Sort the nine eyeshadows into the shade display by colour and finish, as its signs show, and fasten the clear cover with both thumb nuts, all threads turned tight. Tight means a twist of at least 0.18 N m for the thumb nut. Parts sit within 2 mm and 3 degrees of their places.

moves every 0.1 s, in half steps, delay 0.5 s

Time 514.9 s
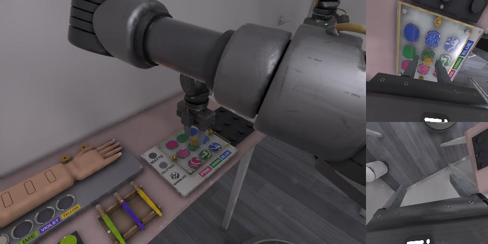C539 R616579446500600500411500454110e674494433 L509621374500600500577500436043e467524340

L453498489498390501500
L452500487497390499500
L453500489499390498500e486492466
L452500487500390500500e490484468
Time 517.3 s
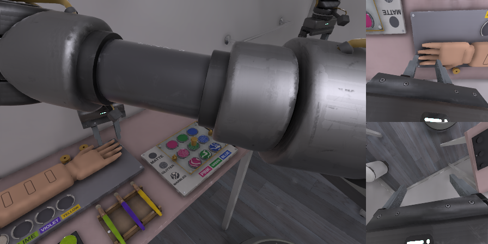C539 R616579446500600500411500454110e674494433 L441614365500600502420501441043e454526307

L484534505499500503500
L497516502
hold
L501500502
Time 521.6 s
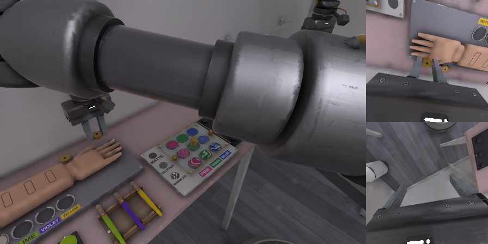C539 R616579446500600500411500454110e674494433 L445611361499600500426500433027e453521304

L610506504499532498500e512498551
L604518505499532498500e515504559
L589534504499532498500
L568544504499526498500
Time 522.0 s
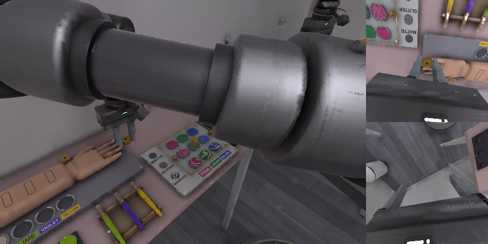C539 R616579446500600500411500454110e674494433 L466611358499600501418500443027e453520304

L539544502500518500500
L514532501502510499500
hold
hold
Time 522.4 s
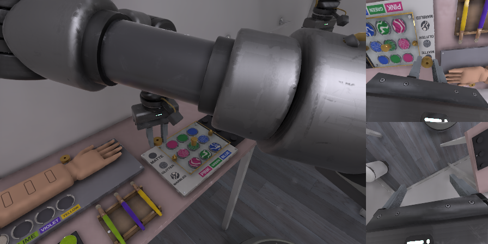C539 R616579446500600500411500454110e674494433 L488613359500600500408500462027e456521315

hold
hold
hold
hold
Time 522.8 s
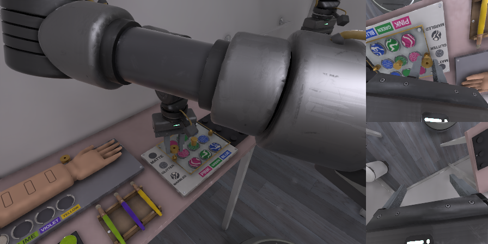C539 R616579446500600500411500454110e674494433 L495621360500600500404500473027e457526320

L500504500
L500508500
L502512499
L502512499498500501500
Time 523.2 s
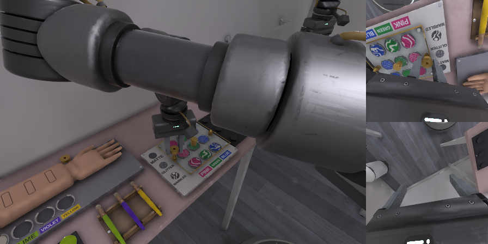C539 R616579446500600500411500454110e674494433 L495621360500600501404500473027e457526319

L502512499
L500510500
L500506500
hold
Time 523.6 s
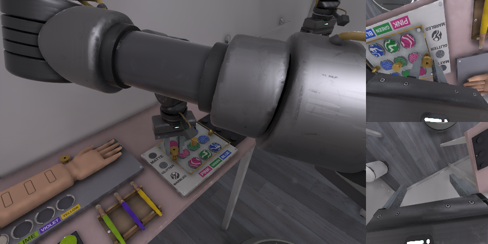C539 R616579446500600500411500454110e674494433 L495622360500600501404500473027e457527320

hold
L500504500
L500508500500504500500
L500508500500534500500
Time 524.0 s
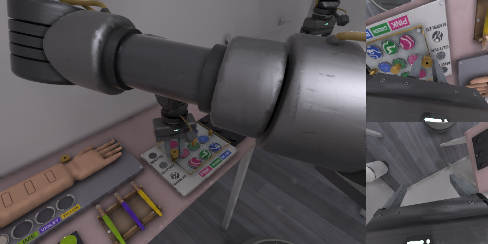C539 R616579446500600500411500454110e674494433 L495624360500600500404500473027e457528321

L500502500500568500500e502496503
L500500500502598499500
L500500500500616500500e502490503
L500500500500622500500
L500500500500626500500
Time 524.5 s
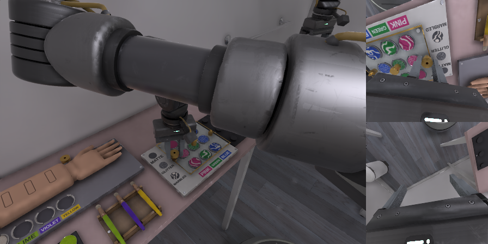C539 R616579446500600500411500454110e674494433 L495625360500600500403500476027e457529321

L500500500500624500500e500492504
L500500500500624500500
L500500500500626500500
L501500502500626500500e503494505
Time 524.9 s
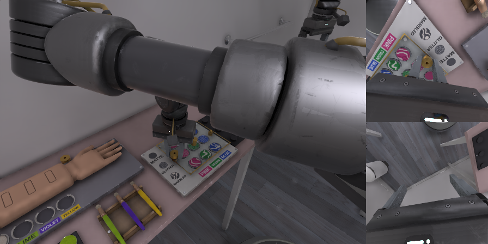C539 R616579446500600500411500454110e674495433 L495625360500600500410500544027e458528321

L501500502500628500500
L501500502500626500500e504492507
L501500502500626500500
L501500502500624500500e504492507
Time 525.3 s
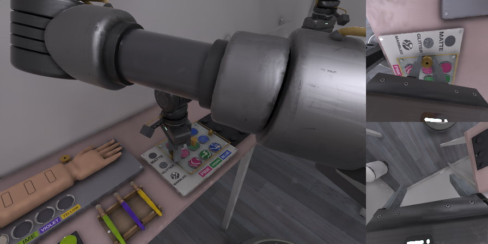C539 R616579446500600500411500454110e674494434 L495625360500600500476500597027e458527322

L501500502500626500500
L503500501500626500500e503490505
L503500501500626500500
L503500501500626500500e498512497
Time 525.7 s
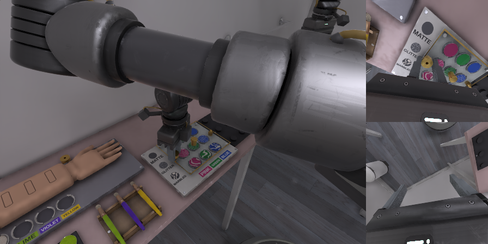C539 R616579446500600500411500454110e674494433 L495625360500600500560500580027e458525323

L502500499500626500500
L502500499500626500500
L502500499500626500500e502494503
L502500499499626498500
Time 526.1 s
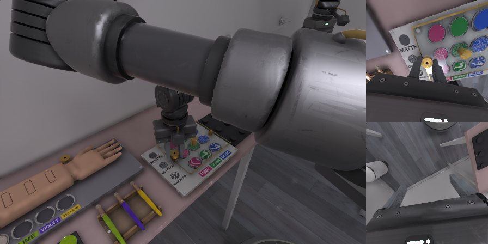C539 R616579446500600500411500454110e674494433 L495626360500600500600500505027e459523324

L502500499499624498500
L502500499500624500500e501494502
L502500499500610500500
L502500499500592500500
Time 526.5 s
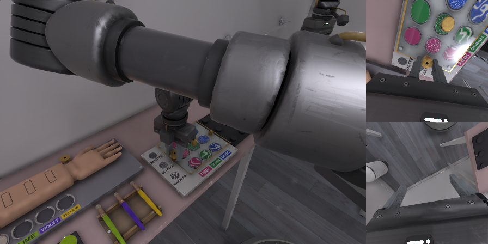C539 R616579446500600500411500454110e674494433 L495626360500600500567500426027e458525323

L502500499499556498500
L502500499499522498500
hold
L502500499500500500500
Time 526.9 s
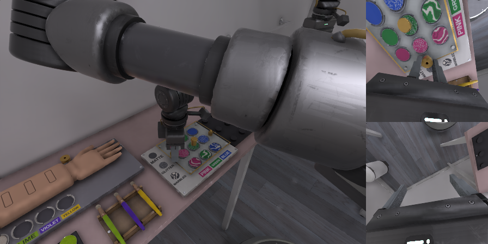C539 R616579446500600500411500454110e674494433 L495626360500600500488500401027e459524323

hold
hold
L502500499500500500510
hold
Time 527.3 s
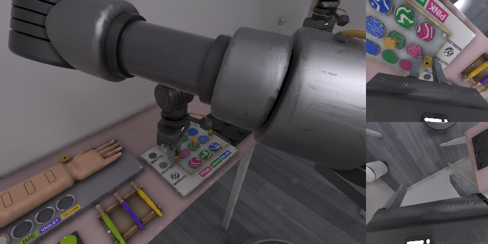C539 R616579446500600500411500454110e674494433 L495626360500600500456500410027e459524323

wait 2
L499500498500480500500e500496500
L497500499500446500500
L498500501500412500500
L500500500500388500500
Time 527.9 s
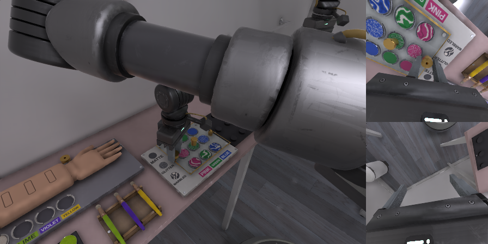C539 R616579446500600500411500454110e674494433 L495626360500600500455500411037e459524323

L502500499500378500500e500504500
L502500499500374500500
L501498502500374500500
L501500502500370500500
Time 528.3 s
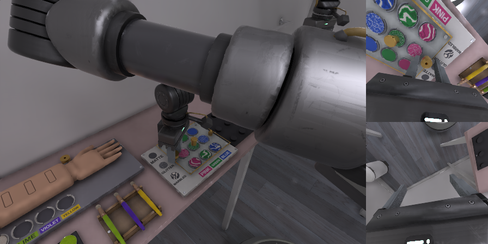C539 R616579446500600500411500454110e674494433 L495626360500600500477500403037e459524323

L500500500500372500500e499504498
L500500500500374500500
L500500500500372500500
L501500502500372500500e500506500
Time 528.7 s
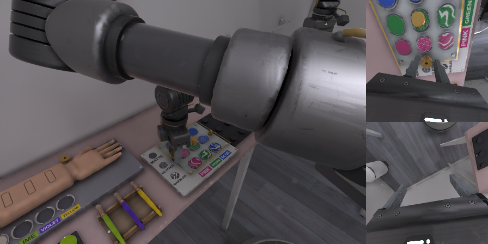C539 R616579446500600500411500454110e674494433 L495626360500600500558500419037e458525323

L500500500500370500500
L498498501500372500500
L500500500500370500500e498506497
L500500500500372500500
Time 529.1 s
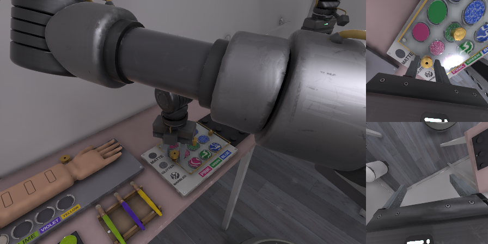C539 R616579446500600500411500454110e674494433 L495626360500600500600500494037e458527322

L500500500500372500500
L499500498500370500500e501506497
L499498498500372500500
L500498500500374500500
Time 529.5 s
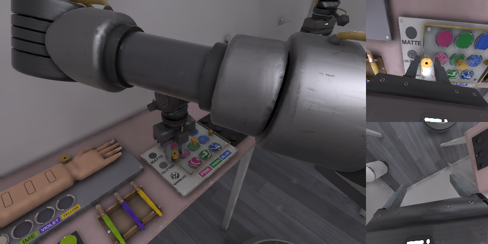C539 R616579446500600500411500454110e674494433 L495626360500600500567500575037e458528321

Re499500498 L500500500499374498500e499504498
L500500500499372498500
L500500500500380500500
L501500497500392500500
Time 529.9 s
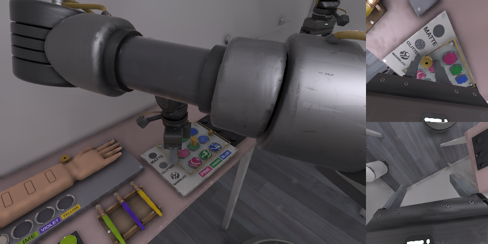C539 R616579446500600500411500454110e674494433 L495626360500600500482500598037e457529321

L502500499500424500500
L500498500500462500500
hold
L500500500
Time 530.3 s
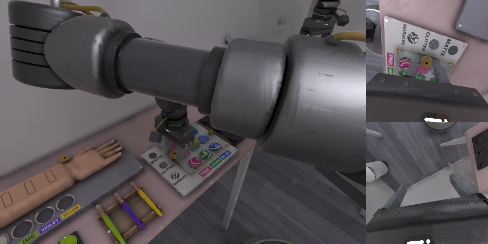C539 R616579446500600500411500454110e674494433 L495625360500600500413500549037e457530320

hold
L500500500500500500482
hold
hold
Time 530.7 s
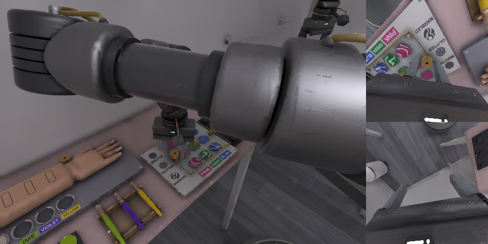C539 R616579446500600500411500454110e674494433 L495625360500600500400500506037e457531320

hold
hold
hold
L499500498500506500492
L500500500500536500500e503492505
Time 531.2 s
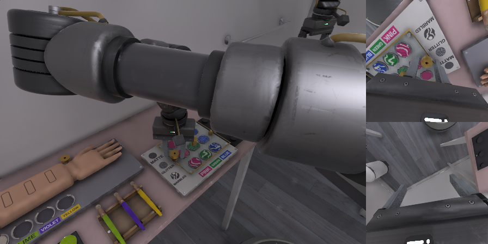C539 R616579446500600500411500454110e674494433 L495625360500600500400500506026e457531320

L500500500500570500500
L500500500500600500500
L500500500500616500500
L500500500500626500500e504492507
L500500500500628500500
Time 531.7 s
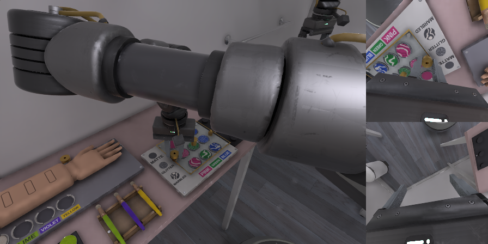C539 R616579446500600500411500454110e674494433 L495625360500600500401500515025e457531320

L500500500500628500500
L500500500500628500500e503494505
L500500500500628500500
L501500502500626500500e500490504
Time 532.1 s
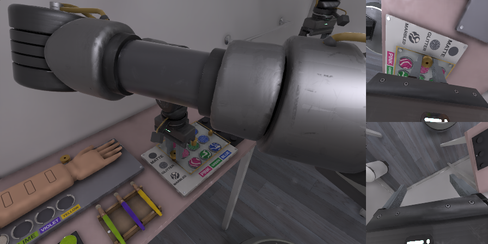C539 R616579446500600500411500454110e674494433 L495625360500600500440500580025e457530321

L501500502500630500500
L501500502500628500500
L501500502502626499500e500490500
L502500499502626499500
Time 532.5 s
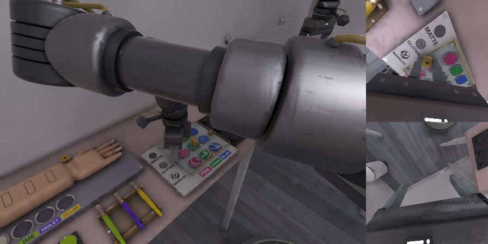C539 R616579446500600500411500454110e674494433 L495626360500600500524500597025e458529321

L502500499500628500500
L502500499500630500500
L502500499502628499500e504492502
L502500499500628500500
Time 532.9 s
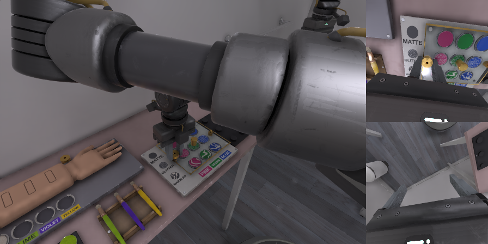C539 R616579446500600500411500454110e674494433 L495626360500600500591500542025e458527322

L502500499500628500500
L502500499499628498500
L502500499500630500500e503494505
L502500499500626500500
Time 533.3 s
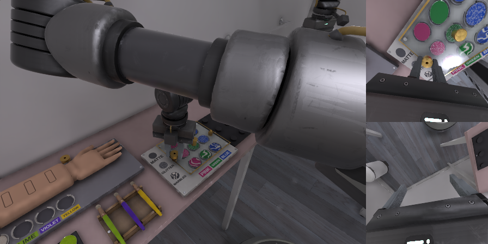C539 R616579446500600500411500454110e674494433 L495626360500600500590500456025e458526323

L502500499499612498500
L502500499499592498500e502494503
L502500499500556500500
hold
